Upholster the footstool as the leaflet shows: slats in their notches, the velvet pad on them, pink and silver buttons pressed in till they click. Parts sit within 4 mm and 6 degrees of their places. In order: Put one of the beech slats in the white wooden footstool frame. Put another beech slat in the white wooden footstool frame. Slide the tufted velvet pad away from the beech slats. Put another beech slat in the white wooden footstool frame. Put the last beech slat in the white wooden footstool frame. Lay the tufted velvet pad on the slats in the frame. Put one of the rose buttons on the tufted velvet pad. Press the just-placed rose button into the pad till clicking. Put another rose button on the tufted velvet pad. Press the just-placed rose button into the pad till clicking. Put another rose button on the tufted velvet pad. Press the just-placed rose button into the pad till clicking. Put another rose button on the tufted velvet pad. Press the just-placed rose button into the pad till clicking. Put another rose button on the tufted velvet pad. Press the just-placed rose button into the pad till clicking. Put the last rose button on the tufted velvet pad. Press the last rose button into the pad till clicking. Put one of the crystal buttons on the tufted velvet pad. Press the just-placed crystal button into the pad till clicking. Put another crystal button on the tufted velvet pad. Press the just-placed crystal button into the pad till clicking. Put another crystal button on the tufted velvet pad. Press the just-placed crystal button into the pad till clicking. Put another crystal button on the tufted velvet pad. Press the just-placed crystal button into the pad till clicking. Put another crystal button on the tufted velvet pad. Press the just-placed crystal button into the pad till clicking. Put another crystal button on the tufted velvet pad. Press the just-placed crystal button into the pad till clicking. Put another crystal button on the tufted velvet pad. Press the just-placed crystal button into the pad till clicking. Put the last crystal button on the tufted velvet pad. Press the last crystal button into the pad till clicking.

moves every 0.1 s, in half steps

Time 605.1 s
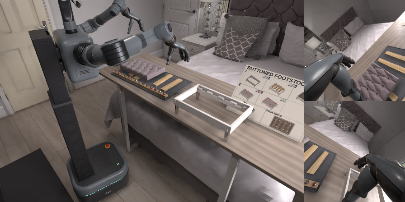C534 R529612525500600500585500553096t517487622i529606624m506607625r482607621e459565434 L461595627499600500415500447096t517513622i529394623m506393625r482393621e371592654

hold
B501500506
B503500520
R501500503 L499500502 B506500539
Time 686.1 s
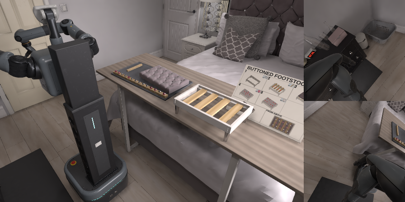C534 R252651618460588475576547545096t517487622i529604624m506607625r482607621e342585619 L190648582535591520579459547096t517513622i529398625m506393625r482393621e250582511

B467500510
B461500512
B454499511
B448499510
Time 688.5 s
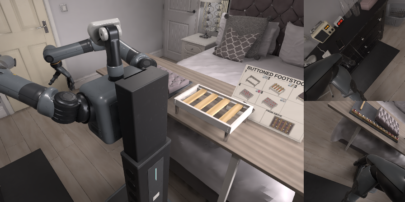C534 R347650522460588475575548546096t517487622i529604624m506607625r482607621e437585526 L287648485535591521578460548096t517513622i529398625m506393625r482393621e347582416

B500499496
B502499491
B503499483
B503499475
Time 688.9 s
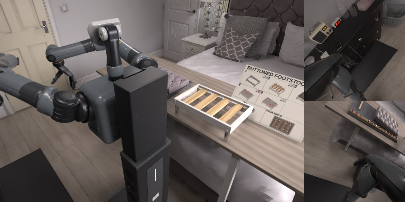C534 R350651527459588476577547544096t517487622i529604624m506607625r482607621e440585527 L288648492535591520579459545096t517513622i529398625m506393625r482393621e346582420

R503498502 L503498502 B503499467
L502498504 B504499460
R503500502 B505499454
L502500504 B505499448
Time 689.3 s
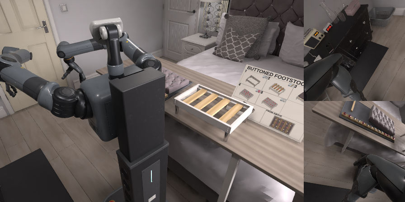C534 R363650542456588481581547534096t517487622i529604624m506607625r482607621e452585531 L297648514538591515584459535096t517513622i529398625m506393625r482393621e346582437

B505499442
B506499437
B506499433
R503500502 B506499429
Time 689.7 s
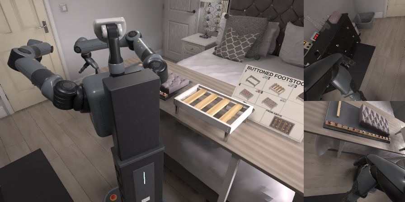C534 R386651562454588490586547518096t517487622i529604624m506607625r482607621e471585534 L316648548540591508589459519096t517513622i529398625m506393625r482393621e349582462

L502500501 B507499425
B507499422
L502500501500502500500 B507498421
B507498420
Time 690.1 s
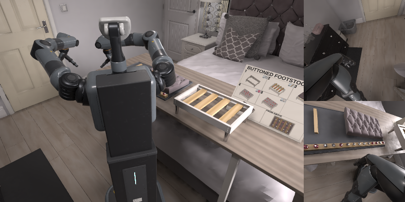C534 R414651578453588500588547499096t517487622i529604624m506607625r482607621e496585533 L343648579541591499591459499096t517513622i529398625m506393625r482393621e359582492

B508498419
L501498498 B507498420
B507498421
B507498422
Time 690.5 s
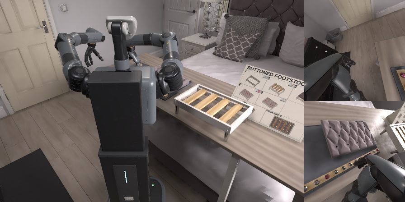C534 R457651590454588513584548475096t517487622i529604624m506607625r482607621e520585525 L389648611539591487587459473096t517513622i529398625m506393625r482393621e377582519

B507498423
B506498427
B506498430
B505498434
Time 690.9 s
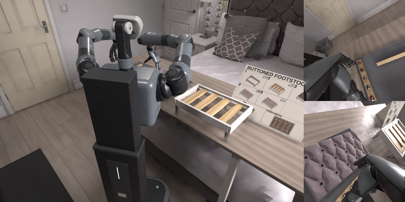C534 R494651590458588523576548456096t517487622i529604624m506607625r482607621e540585513 L433648626535591479579459454096t517513622i529398625m506393625r482393621e400582540

R498498499 B505498439
L497498498 B504498443
B504498449
B503498454
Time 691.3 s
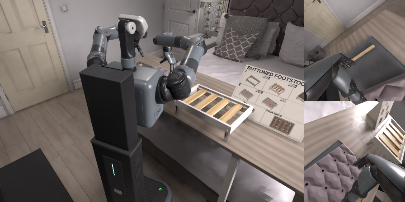C534 R518651586463588529568548445096t517487622i529604624m506607625r482607621e552585501 L463648631531591474571459442096t517513622i529398625m506393625r482393621e420582552

L498500499 B502498461
B502498468
R496498500 B501498474
L497500501 B500498481
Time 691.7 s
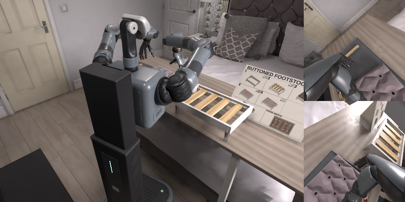C534 R535650580466588533562548437096t517487622i529604624m506607625r482607621e559585493 L485648631528591470564459434096t517513622i529398625m506393625r482393621e432582557

R497500501 B500498489
R497500501 L496498500500498500500
L497500501
hold
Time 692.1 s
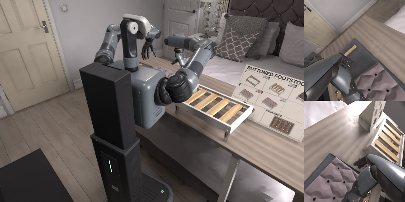C534 R538651579467588534560548436096t517487622i529604624m506607625r482607621e559585491 L490648631527591470563460433096t517513622i529398625m506393625r482393621e434582558

hold
hold
R500516500 L506514494 B500500500
R500534500500502500500 L510532488500502500500
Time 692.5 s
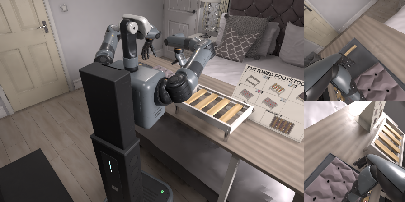C534 R538652579467588534560547436096t517487622i529604624m506607625r482607621e559585492 L490649630527591470563460433096t517513622i529398625m506393625r482393621e434582558

R500550500 L515546484
R498558499500502500500 L516554482500502500500
R498562499 L516558482
R499560497 L513558487500502500500
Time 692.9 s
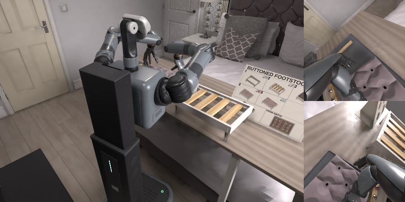C534 R538664579468588535559547435096t517487622i529604624m506607625r482607621e560591493 L494660627527591470562460432096t517513622i529398625m506393625r482393621e434586559

R501550498 L506550494e509516504
R500536500 L505536496e504510500
R493518507 L509518489e503502499
R486504515 L515506481
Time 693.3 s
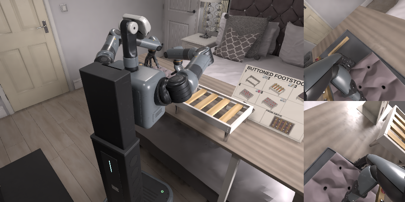C534 R537673579468588535559547435096t517487622i529604624m506607625r482607621e559596494 L495669625526591469561460432096t517513622i529397625m506393625r482393621e435588560

R483498515 L516500479
R483498515 L517502480i500499500
hold
Ri499495502m500495501 L512502489m500505501r500504500
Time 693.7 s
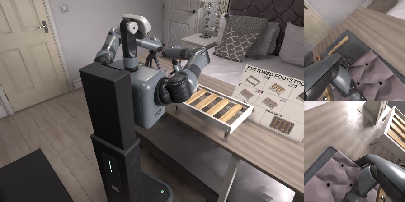C534 R536673581469589534559546434096t517487622i530611621m506612623r482610620e556597496 L497669623526592471562461432096t517513622i530389621m506388623r482389620e435587560

R490498508i499493503m500493502r500496502 Li499506502m500507501
Rm500492502r500495502 Li499508503m500509502r501506501
R490496508i499492503m500491502r501494502 L511500490i499509503m500510502r501507502
R490484508i499490503m500490502r501493502 L511488490i499509503m500510502r501507503
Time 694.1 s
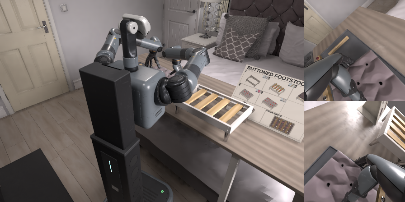C534 R536673581469589533560546434096t517487622i530611621m506612623r482610620e556597496 L497669623525592471562461432096t517513622i530390622m506389623r482390619e435587560

R490468508i499489504m500489502e497480498 L512474489i499510503m500511502r501507503
R491450506m500488502r501492502e498472496 L513454487m500511502r501507502
R488434504i499488504r501491502e499470494 L511438486i499510503m500511502r501507502
R487418506i499487505m500487503e497464493 L511424486
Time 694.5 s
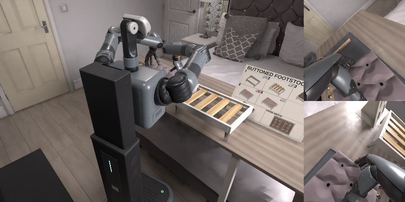C534 R536664581469589533560546434096t517487622i529610622m506611623r482610620e556592495 L496660623525592471562461432096t517513622i529392623m506391624r482392621e434584559

R487412506i499487505m500486503r501491502e494462494 L514416485i499510503m500511502
R487410508i499486505r501491503e492466495 L516414486r501506502
R486416507m500486502r501491503e489468495 L516420486496502495500i499510503m500511502
R486430507i499486504e488472497 L516434486i499511503
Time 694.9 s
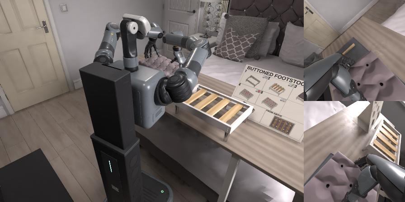C534 R537646581469589533560545434096t517487622i529608623m506609624r482608621e555584494 L496642624526592471562461432096t517513622i529392623m506391624r482392621e433578557

R486444507m500486502 L515450484m500512502r501507501
R484468506i499487504r501492502 L517472485
Li499512503
R485494509 Lm500512502
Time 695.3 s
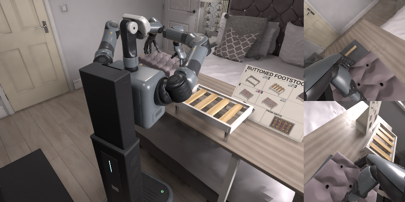C534 R537640581469589533560545434096t517487622i529606623m506607625r482606621e554582493 L496636624526592471562461432096t517513622i529393623m506392624r482393621e433576556

Lm500513502
Li499511503
R483494508r501494501 Lr501506502
Li499510503
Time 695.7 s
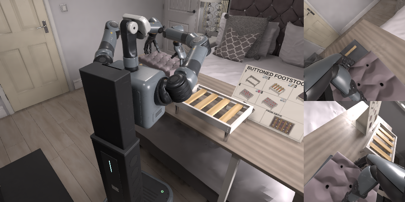C534 R537640581469589533560545434096t517487622i529606623m506607625r482606621e554582493 L496636624526592471562461432096t517513622i529393623m506392624r482393621e433576556

Lm500513502
hold
Li499509502
hold
Rm500487501r501495501
Ri499487503 Li499508502m500514502 B499500497
Li499508502 B496500488
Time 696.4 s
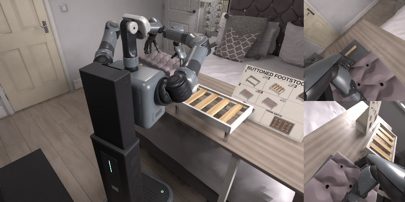C534 R537640580470589533559545433096t517487622i529606623m506607624r482606621e554582493 L496636624525592471562461432096t517513622i529393623m506392624r482393621e433576556

Li499508502 B491500474
R486492503 L521496478 B486501459
Li499507502r501505502 B481501446
R489492502r500496502 L524494475i499507502 B478501436
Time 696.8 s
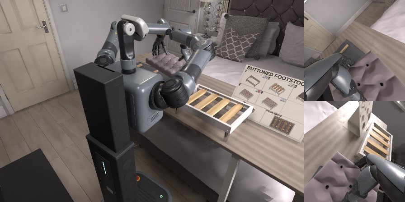C534 R550640565474589537551545426096t517487622i529605624m506607624r482606621e556581479 L514636613522592468553461425096t517513622i529393623m506392624r482393621e442576554

Rm500488502 Li499507502m500515502 B476502429
R485494509i499488503 Li499507502 B474502422
Rr500496501 L516500479 B473502422
Ri499489502m500488501 Li499506501 B473502422
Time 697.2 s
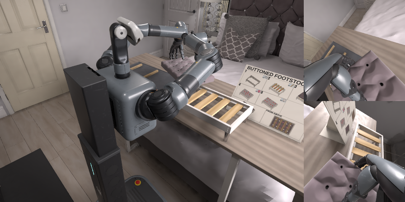C534 R567640538481589541536545418096t517487622i529605624m506607625r482606622e555581449 L541636592515592464538461416096t517513622i529393623m506392624r482393621e460576547

Ri499490502 B474502425
Rm500489501r500497500 Lm500516501r501506501 B476502430
Ri499491502 B479502440
B482502451
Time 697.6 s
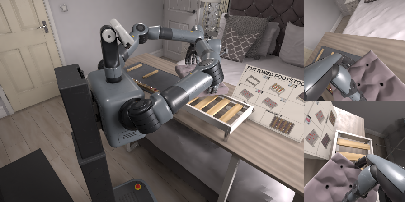C534 R578639505491589544518545413096t517487622i529606623m506607625r482606621e549581422 L564635563507592462519462410096t517513622i529393623m506392624r482393621e476576537

R487496520i499492502 L506500483i499505501m500516502 B486501463
Ri499492502 B491501477
R489496521i499493502 L504500483 B496501490
R489496524i499493502r500497501 L504500483m500517502
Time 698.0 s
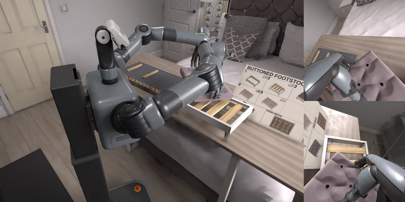C534 R580639493494589545510545412096t517487622i529607623m506608624r482607621e544581411 L571635551504592462511462408096t517513622i529393623m506392624r482393621e481576532

Ri499493502
Ri499493502 Li500504501
R491494513i499493502m500487502 L504498476
Ri499493502r500496502
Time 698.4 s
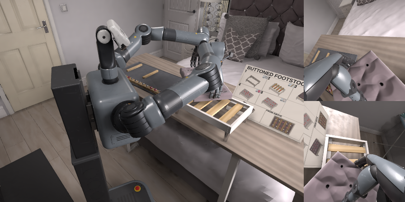C534 R580640494494589545511545411096t517487622i529607623m506608624r482608621e544582412 L571636552504592461512461409096t517513622i529392623m506392624r482393621e481576533

Ri499493502
Rm500486502 Li500504501m500518502
Ri499494502
Li500503501
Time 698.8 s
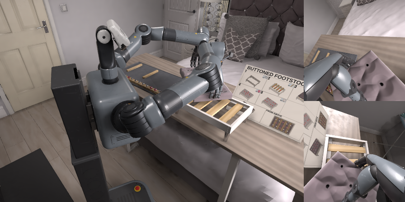C534 R580640494494589545511545411096t517487622i529608623m506608624r482608621e544582412 L571636553504592461512461409096t517513622i529392623m506392624r482393621e481576533

Rm500485502r500495501 B500500500
L505498474
R493494500 L507498464
R495496482r501494501 L508498448m500519502
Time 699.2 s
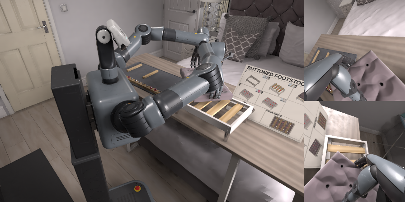C534 R580640493494589545511545411096t517487622i529608623m506608624r482608621e544581411 L571636551504592461512461409096t517513622i529392623m506392624r482393621e481576533

R501496465506494502500i499494501m500484502 L505498427496496500500
R512494453506486502500 L498496411494488498500i500503500
R522492459505476503500 L488498411493478500500
R527492472503468502500 L478498419493470500500
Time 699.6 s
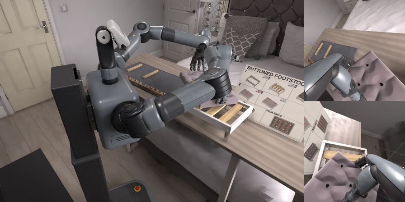C534 R585639480487589543522545413096t517487622i529608623m506608624r482607621e548580399 L569636537508592462524461411096t517513622i529392623m506392624r482393621e479573532

R529492488503464502500i499495501m500483502 L475500429491466499500m500520502e487476494
R527494496502462504500 L474500430491464499500
R525494497502462504500 L476498427493464500500
R523496498505462503500 L478496424494464498500i500502500
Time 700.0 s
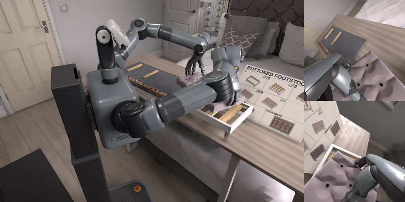C534 R592639475476590537541544420096t517487622i529608623m506608624r482607621e550582397 L563636527516592464545461420096t517513622i529392623m506392624r482392621e476568531

R521496497505462503500r501494502e502502501 L481496419492464497500i500502500m500521502r501507502
R517498496502464504500m500482502 L482498417492466497500
R507502493502472504500 L491502425494476498500i500502500
R495510490505484503500 L502506437495488497500i500502500
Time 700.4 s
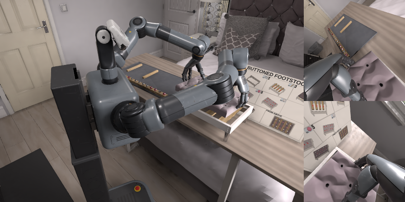C534 R599640470467590529560544432096t517487622i529608622m506608624r482607621e551583395 L557637513523592468564461434096t517513622i529392623m506392624r482392621e475566530

R489508495 L509504453493494496500i500502500m500522502r501508502
Rm500481502 Li500502500
R482500517 L511496483496500495500i500502500
hold
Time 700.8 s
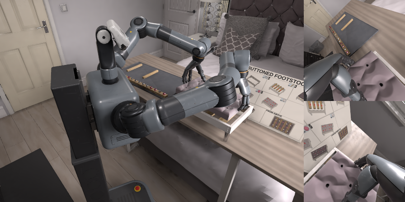C534 R600641468467590529560544433096t517487622i529608622m506608624r482607621e551584392 L557638510523592469565461435096t517513622i529392623m506392624r482392621e477565529

R481498519504498505500 Lm500523502
Rm500480502
hold
R483500520505496503500i500495501 L510496485497498493500i500501500r501509502
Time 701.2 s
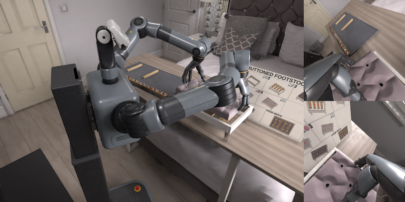C534 R600641468467590529561544434096t517487622i529608622m506608624r482607621e551584392 L557638510523592469565461435096t517513622i529392623m506392624r482392621e477565529

R485504526507494504500 L509498487497494493500
R486506525507494504500m500479502 Lm500524502
R488504518 L515498484496498495500i500501500
R489504514r501493502 L519502481i500501500
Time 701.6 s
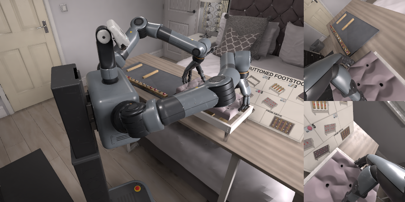C534 R601642469466589529562544435096t517487622i529608622m506608624r482607621e551585393 L557639510524592470566462436096t517513622i529392623m506392624r482393621e477566529

R490508515 L519506481i500501500
R487512516 L518508483i500501500m500524502
R485512516m500478501 L514510485i500501500
R484508518 L514506485i500501500
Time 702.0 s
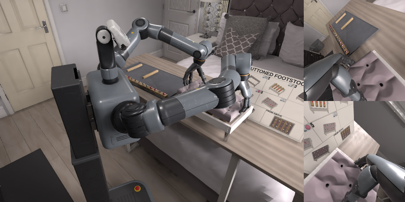C534 R603645468466589529562545436096t517487622i529608622m506608624r482607621e552586393 L559642510524592470566462436096t517513622i529392623m506392624r482393621e479567528

R486506517i500496501 L515502484i500501500m500525502r501509503
R487504516 L518500483
R489502517 L518500483497500493500
R486504517506498502500m500478502 L515504484497500491500i500500499e504496493
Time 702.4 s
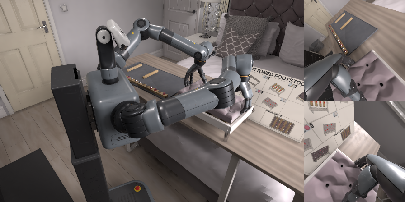C534 R604646468466590529562544436096t517487622i529608623m506608624r482607621e552587394 L560643510524592470566462435096t517513622i529392623m506392624r482393621e480567528

R479506517506498499500 L510510485498498489500r501509502
R475506517507500497500 L505510484496498488500
R475508517506498499500 L505510484496500488500
R475510517506498499500 L507508485498500489500
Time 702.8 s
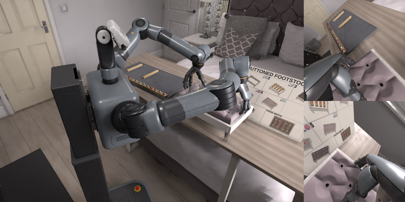C534 R603648468470591530564542436096t517487622i529608623m506608624r482607621e552587392 L559647510528591471565459435096t517513622i529392623m506392624r482393621e478567529

R477508516r501494501 L508508484497500491500
R479506517m500477502 L508504484m500526501
R481504519 L511500486i500500499
Ri500497501 L511498486
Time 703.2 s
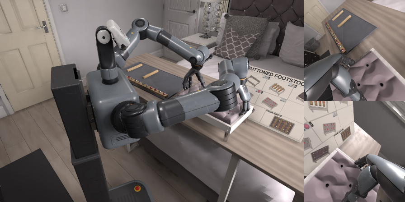C534 R603649468471591530565542436096t517487622i529608623m506608624r482607621e553587391 L558649510529591471564459435096t517513622i529392623m506393624r482393621e478567529

hold
R481502519 Li500499499
Li500499499
Rr500495502 L511496486i500499499
R488500511 L504494493i500499499r501508501
R497498501 L496492502i500499499r501507501
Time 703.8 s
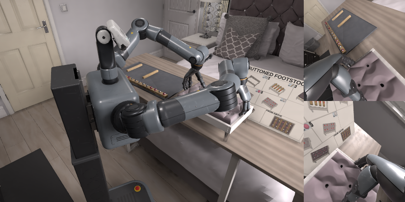C534 R604649467471591530565542436096t517487622i529606623m506605625r482605622e553587391 L558649510530591470564458435096t517513622i529394623m506396625r482396622e477567530

R504496493i500498500 L488490511i500498498m500523501
R510490488i500501499r500499500e500494493 L483488515i500498499
R513480487m500485500r500503499 L483480515i500499499m500514500r500496500
R510470488m500492500r500505498 L485470512m500506500r499493499
